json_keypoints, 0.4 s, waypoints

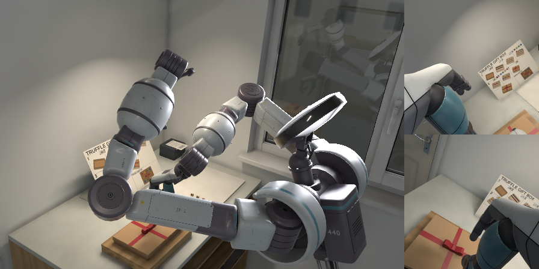R 577 161 1082, 2 2 -100, 99 11 2, 18, tips 22 32 153, 23 85 154, 9 54 92. L 620 192 1435, 0 0 -100, -100 0 0, 119, tips 21 14 152, 30 -130 154, 6 -130 154. Base. Camera -295 1077 1971, 55 -72 -42, -77 -63 7
{"right": {"points": [574.0, 158.6, 1202.2, 557.9, 159.3, 1081.8, 595.3, 163.6, 1082.7], "thumb": [21.5, 31.6, 152.7], "index": [22.5, 85.0, 154.5], "middle": [9.0, 54.1, 92.3]}, "left": {"points": [620.2, 191.4, 1555.0, 550.6, 191.7, 1435.1, 689.6, 191.6, 1434.9], "thumb": [21.5, 13.6, 151.9], "index": [29.9, -129.6, 153.6], "middle": [5.8, -130.1, 154.5]}, "base": [0.0, 0.0, 0.000]}

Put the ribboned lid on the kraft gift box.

{"done": true}
